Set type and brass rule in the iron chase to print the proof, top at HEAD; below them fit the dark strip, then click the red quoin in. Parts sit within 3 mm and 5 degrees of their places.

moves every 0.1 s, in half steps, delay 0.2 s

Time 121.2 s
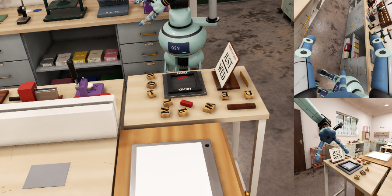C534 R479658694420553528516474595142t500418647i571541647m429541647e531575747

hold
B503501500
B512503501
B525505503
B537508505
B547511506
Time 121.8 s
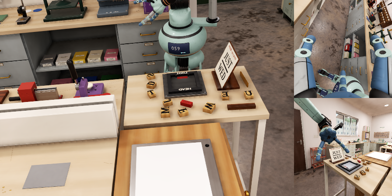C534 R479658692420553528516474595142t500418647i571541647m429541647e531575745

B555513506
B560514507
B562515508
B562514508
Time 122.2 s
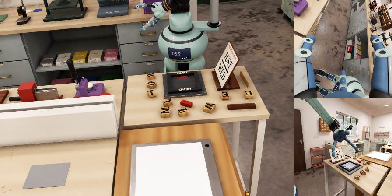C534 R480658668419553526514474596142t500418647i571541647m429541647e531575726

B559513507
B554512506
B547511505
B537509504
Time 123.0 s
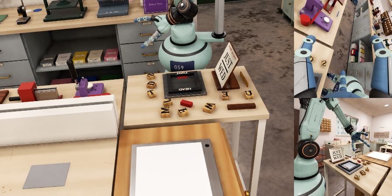C534 R482659623418552524511473596142t500418647i571541647m429541647e531575681

hold
hold
hold
hold
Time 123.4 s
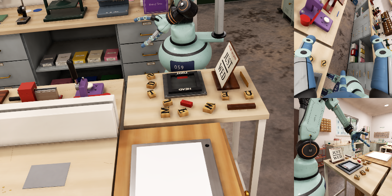C534 R482658624418553523511474596142t500418647i571541647m429541647e532575680

hold
hold
R500510500e500510500
R501526502e500526500
R502540504e499542503
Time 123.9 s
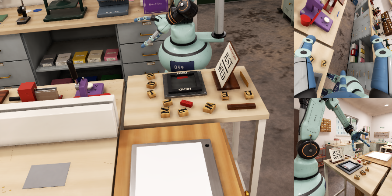C534 R482659624418553524511474596142t500418647i571541647m429541647e532575680

R501546502500500500500e498548501
R500548500e499548498
R499540498e499544503
R499540498e499542503
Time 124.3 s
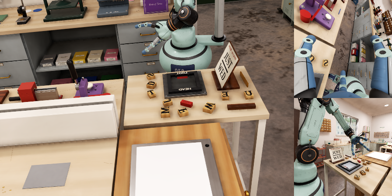C534 R482668624418553524511473596142t500418647i571541647m429541647e531583679

R500542500e500542500
R500538500e500540500
R499536498e499538503
R499538498e500538500
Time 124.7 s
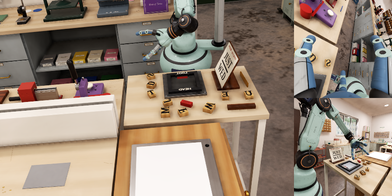C534 R482677624418553524511473596142t500418647i571541647m429541647e531592679

R499538498e500538500
R500526500e499536507
R500512500e500522509
hold
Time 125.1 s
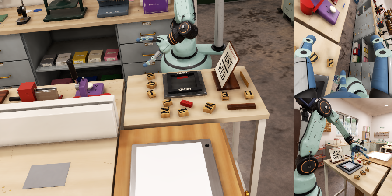C534 R482685624418553524511473596142t500418647i571541647m429541647e531601679

hold
hold
hold
hold
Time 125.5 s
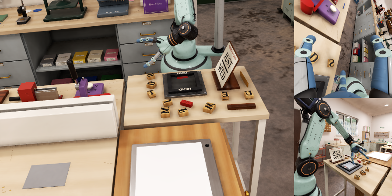C534 R482686624418553524511473596142t500418647i571541647m429541647e531603681

Rt500497498i503502498m497502498
Rt500488493i511506494m489506494
Rt500479486i519511487m481511487
Rt500477483i521512484m479512484
Rt500484487i516509487m484509487
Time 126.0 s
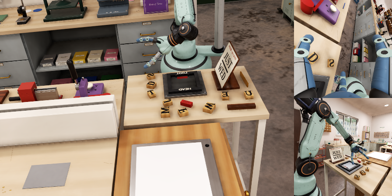C534 R482686624418553524511473596142t500411643i577544644m423544644e531603680

hold
hold
Rt500499499
Rt500503502i497498502m503498502
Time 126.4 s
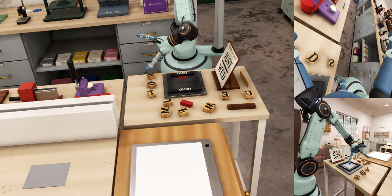C534 R482686624418553524511473596142t500392628i595555629m405555629e531603680

R500502500498500501500t500512510i489494508m511494508
R499502498496500500500
R498502496496502500500t500513510i490494507m510494507
R500502496493504499500t500512509i492496506m508496506
R499504494490504498500t500511508i488493509m512493509
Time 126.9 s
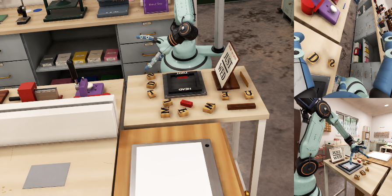C534 R482686623418553523511475596142t500402636i586550636m414550636e531603681

R499504492488504499500t500511507i489494508m511494508
R498506490486504498500t500510504i488493506m512493506
R499508487483506497500t500509502i488493503m512493503
R498508486480508496500t500507500i490494501m510494501
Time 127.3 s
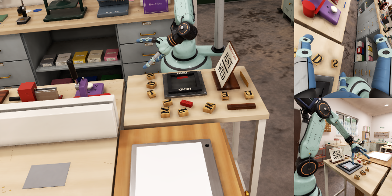C534 R482687622420556521514482597142t500415646i575543645m425543645e531603680

R497510484479508496500i489494500m511494500
R496510482476510495500t500503500i490494500m510494500
R496512482476510495500t500508500i490494500m510494500
R496512482476512495500t500510500i490494500m510494500
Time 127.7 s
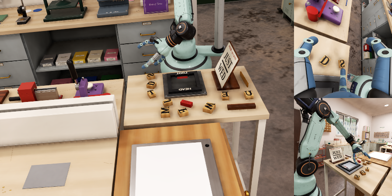C534 R482689618422561517519497598128t500424647i561535647m439535647e531603680

R496512482475512494500t500510500i490494500m510494500
R496512482475512494500t500508500i489494500m511494500
R496512482475512494500t500508500i489494500m511494500
R496512482477512493500t500509500i489494500m511494500
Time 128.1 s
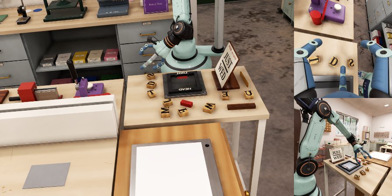C534 R481692614427567512528514595102t500435647i549528647m451528647e530604680

R496512482477512493500t500509500i491495500m509495500
R496512482477512493500t500510500i496497500m504497500
R497512484477514493500t500510500i497498500m503498500
R498514481479514492500t500510500
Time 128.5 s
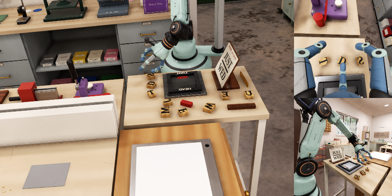C534 R480695610431572507538528588077t500446647i537522647m463522647e530604679

R498514481479514492500t500502499i496498499m504498499
R496514482479514492500t500512498i482490495m518490495
R496514482478514490500t500503500i497498500m503498500
R496514482480514489500t500516497i485492496m515492496
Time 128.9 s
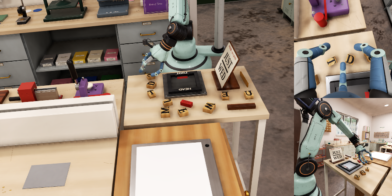C534 R480698606436577502550539578066t500455646i534520646m466520646e529604678

R496516482480516489500t500499501i509505502m491505502
R496516482481516491500
R496514482481516491500
R496514482480516489500i506503501m494503501
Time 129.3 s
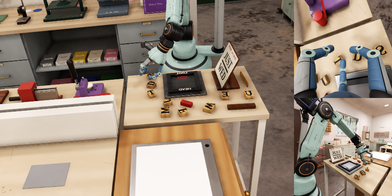C534 R479701602442581497561546564048t500464646i526515645m474515645e528605677

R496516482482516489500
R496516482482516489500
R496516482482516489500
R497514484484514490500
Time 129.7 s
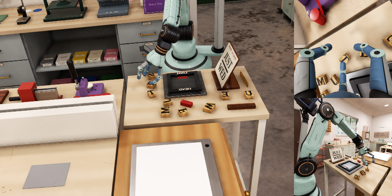C534 R479705598448585493572548550064t500460647i535520646m465520646e527606675

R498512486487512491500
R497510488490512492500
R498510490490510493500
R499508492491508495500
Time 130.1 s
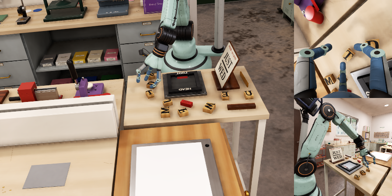C534 R478708594454588488580547536064t500460647i535520647m465520647e526607673

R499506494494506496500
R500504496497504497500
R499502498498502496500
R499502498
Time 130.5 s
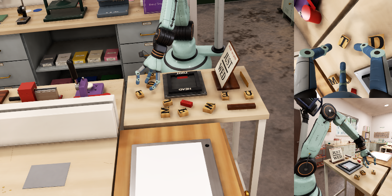C534 R478709592456589486584546528064t500460647i535520647m465520647e525607672

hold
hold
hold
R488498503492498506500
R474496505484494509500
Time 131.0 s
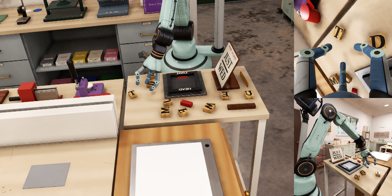C534 R478710592457589486585545528064t500460647i535520647m465520647e525607671

R452494511481490511500
R432494511483488512500
R422498511497490503500
R423504510513494494500
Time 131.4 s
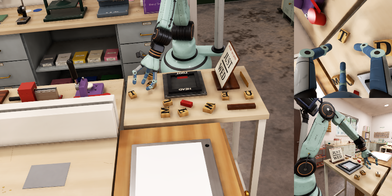C534 R472709593453585476581552527064t500460647i535520647m465520647e525606675

R442506507518496492500
R464506503517498490500
R485502500
R496500500
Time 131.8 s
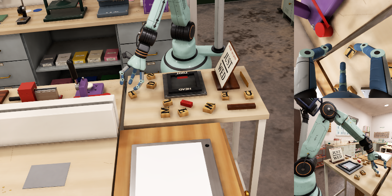C534 R457710595456587478580549534064t500460647i535520647m465520647e520608672

hold
hold
R504510494
R510520489502500499500
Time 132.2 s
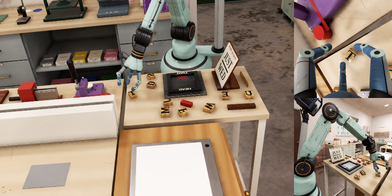C534 R455710595458589481581546536064t500460647i535520647m465520647e519609671

R512530488
R510536489
R506534493
R501528497t500506500i495497500m505497500
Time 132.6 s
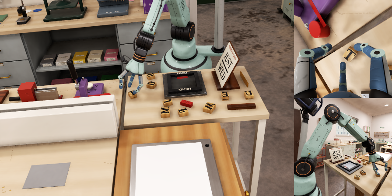C534 R456715593459589482582545536064t500460647i535520647m465520647e518610668

R500518500t500512500i490494500m510494500
R500508500t500512500i490494500m510494500
R500504500t500505500i496498500m504498500
Rt500503498i495498498m505498498
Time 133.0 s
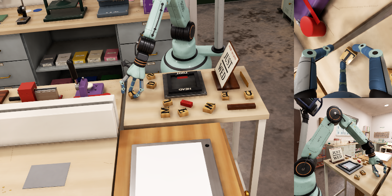C534 R457720592459589482582545536050t500468647i529517647m471517647e517612665

Rt500506497i489495496m511495496
Rt500511495i483492493m517492493
Rt500509497i484492494m516492494
hold
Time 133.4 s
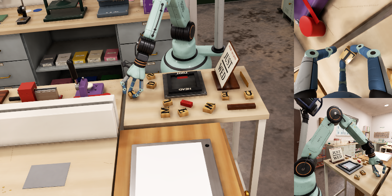C534 R457720592459589482582545536041t500475645i527513646m473513646e517612665

hold
Ri485497495
R500492500
R500476500499504498500
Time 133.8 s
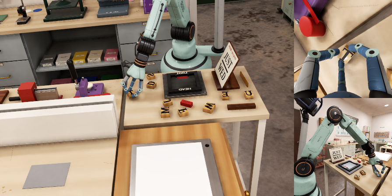C534 R457720592459589482582545536033t500482642i526509645m474509645e516612665

R508464503493514494500
R524458505481532487500
R540464506469548479500
R552480509462560473500
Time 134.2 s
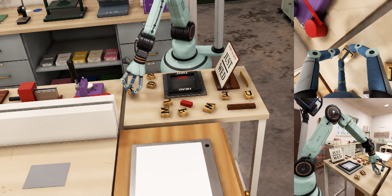C534 R458715593460590481585544528033t500482642i526509645m474509645e518611667

R559492509462564469500
R563496509464566464500
R563496509468570462500
R561496510471570460500
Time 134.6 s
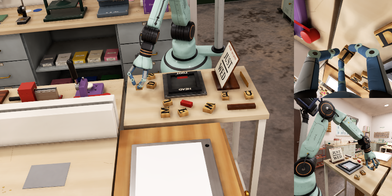C534 R470711594468591473594525476033t500482642i526509645m474509645e523606675

R561496510475570459500
R563498509478570457500
R562498507485570456500
R562498507488572455500
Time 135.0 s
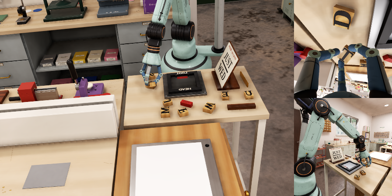C534 R484710596479592467570490429033t500482642i526509645m474509645e526603681

R562498507492572453500
R561500508497570455500
R561500510502572455500
R561500508506572455500
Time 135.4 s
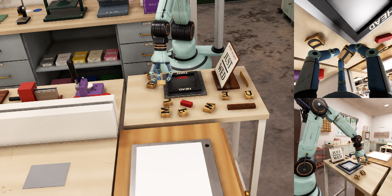C534 R498710598493594468517469406033t500482642i526509645m474509645e529602685

R560500506511572456500
R560500506515572456500
R558502507520572458500
R560502506526572460500
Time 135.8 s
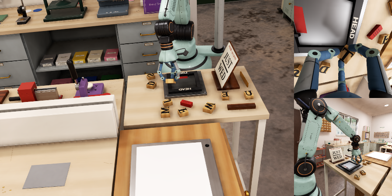C534 R512710600508596473457479412033t500482642i526509645m474509645e529602686

R557502505529570463500
R557504505535568465500
R555504506538564468500
R553504507541564470500
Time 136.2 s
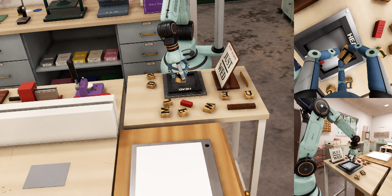C534 R525710602524596485416513447033t500482642i526509645m474509645e529603683

R544502504536552477500
R529502502526534484500
R516502502516520491500
hold
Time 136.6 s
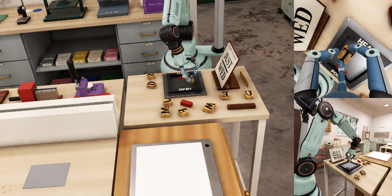C534 R536710603539592498408538493033t500482642i526509645m474509645e528605676

hold
hold
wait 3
R500508500
R501520502499498503500
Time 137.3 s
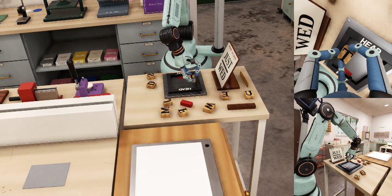C534 R537711603541591500409541500033t500482642i526509645m474509645e527606675

R503528501500498504500
R504528500500498504500
R507522501
R509514500i486496495m514496495
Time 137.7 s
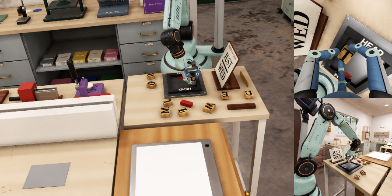C534 R537715604539592500408539499033t500482642i526509645m474509645e527606673

R509506500t500495502i491499497m509499497
R506502499t500487503i500504500m500504500
R506500499t500482504i507507501m493507501
R506500499t500485503i507508502m493508502
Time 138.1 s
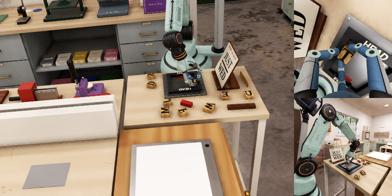C534 R539718604539592500408539498035t500480643i527509645m473509645e527607672

Ri506508501m494508501
Ri502505501m498505501
Rm500502500
R500500500
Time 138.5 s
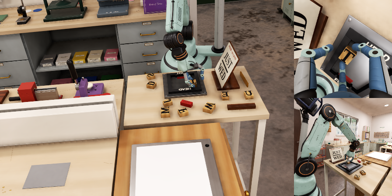C534 R540718604539592500408539498058t500463647i532517646m467518647e527607672

Ri501502500
hold
R500498500500498500500
R500484500
R498468501497494503500t500497500i503502500m498501500
R484458514483482512500i503501500
R467456528470468520500
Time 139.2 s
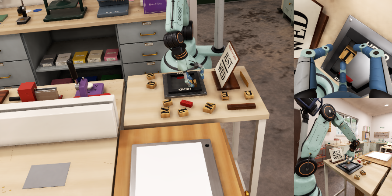C534 R540716604539592500408539497060t500462647i533520646m467519647e528607672

R448464541460454529500i501500500
R434478547457442537500
R427486553466434542500
R424488554479428545500
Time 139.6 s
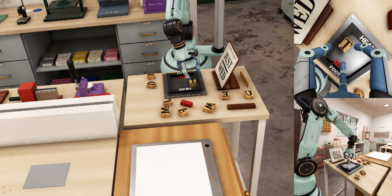C534 R533708609527596488407522470064t500460647i535520646m465520647e530601688

R421492553496426544500
R420498551510426542500
R420502551525424535500
R423504548538426527500
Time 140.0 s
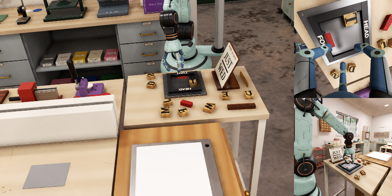C534 R516705620506598479434488426065t500460647i535520646m465520647e535599704

R426508544550430519500
R430512540557434509500
R435514536562440501500
R442516533560450497500
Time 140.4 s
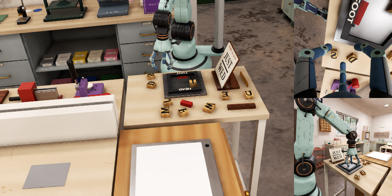C534 R499706631492600502486501401065t500460647i535520646m465520647e534600698

R458514523549464496500
R473508514532478494500
R488504508516490497500
hold
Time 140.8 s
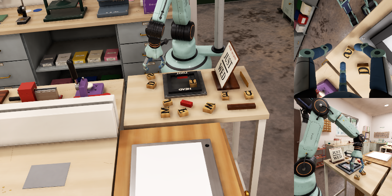C534 R487709639487592537524539411065t500460647i535520646m465520647e526603681

hold
hold
R496512495
R491524491501502502500
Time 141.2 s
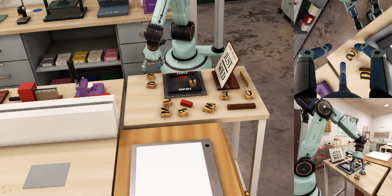C534 R485709640486589543529545415065t500460647i535520646m465520647e525605678

R491534489
R492538493500502500500
R496534495
R499526498t500506500i495497500m505497500
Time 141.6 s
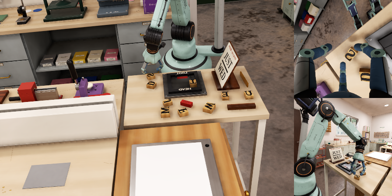C534 R484714638486589544527546415065t500460647i535520646m465520647e523606674

R500518500t500512500i490494500m511494500
R500508500t500512500i490494500
R500502500t500504500m506497500
R500502500t500503498i496498498m504498498
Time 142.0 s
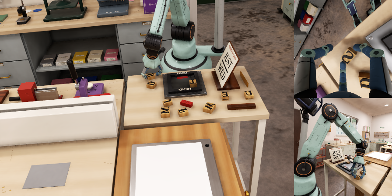C534 R483720638486589544527546415055t500465647i531518647m469518647e521608671

Rt500506497i490495496m510495496
Rt500511496i484492494m516492493
Ri484493494
hold
